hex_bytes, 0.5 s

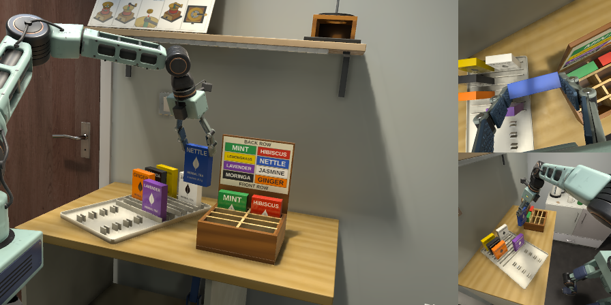R -74 248 1213, 22 89 40, 87 0 -49, 86. Base. Camera 503, 2 21 98, 100 -8 0

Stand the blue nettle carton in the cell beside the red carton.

6ADD767208B57FA68A660800800800
